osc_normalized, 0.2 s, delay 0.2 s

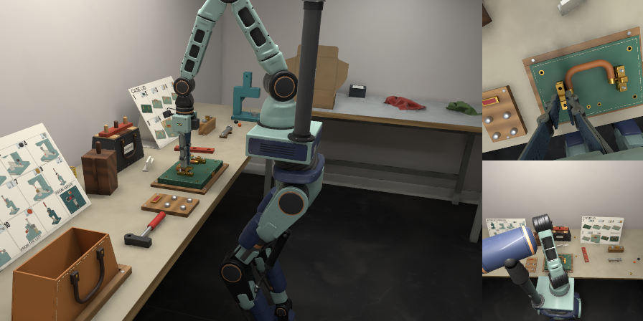R 342 121 88, 0 0 -100, 5 -100 0, 15. Base. Camera -275 1439 638, 27 -90 -35, -95 -30 4

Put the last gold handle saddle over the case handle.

[0.000, 0.000, -0.039, 0.000, 0.000, 0.000, 1.00, 0.000, 0.000, 0.000]
